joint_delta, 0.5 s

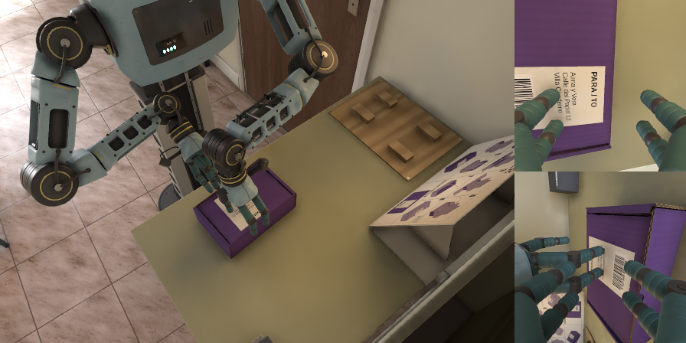R joints 36 43 -107 138 -34 -96 -86, 322 -92 117, 84 6 -53, -53 -8 -85, 48, tips 18 -32 131, 19 32 131, -19 32 131, -19 -32 131. L joints 58 1 -83 85 44 -92 -96, 432 -81 97, 23 2 -97, 97 7 23, 81, tips 18 48 131, 19 -49 132, -19 -49 131, -19 48 131. Torso joints 771. Base. Camera 819 -288 938, -47 30 -83, 59 80 -5

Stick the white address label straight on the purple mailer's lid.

R522790400511222652706502t500499500i500501500m500501500r500499500 L462496523497572479490499t500500500i500501500m500501500r500500500 B500500500
